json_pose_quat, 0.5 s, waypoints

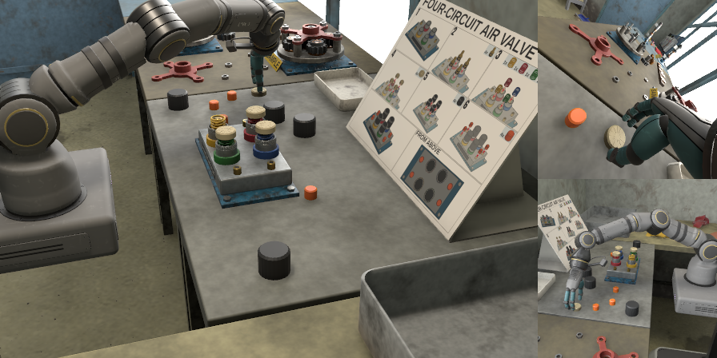R 545 348 27, 0 -1 -100, 18 98 -1, 48, tips 13 9 105, 20 70 106, 5 70 106. Base. Camera 201 -1030 562, 22 84 -49, 96 -27 -2
{"arm": {"position": [0.545, 0.348, 0.027], "rotation": [0.000, 0.090, 0.996, -0.003], "gripper": 0.048, "thumb": [0.013, 0.009, 0.105], "index": [0.020, 0.070, 0.106], "middle": [0.005, 0.070, 0.106]}, "base": [0.000, 0.000, 0.000]}

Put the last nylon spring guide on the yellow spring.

{"arm": {"position": [0.545, 0.348, 0.012], "gripper": 0.031, "thumb": [0.013, 0.017, 0.105], "index": [0.020, 0.059, 0.106], "middle": [0.005, 0.059, 0.106]}}
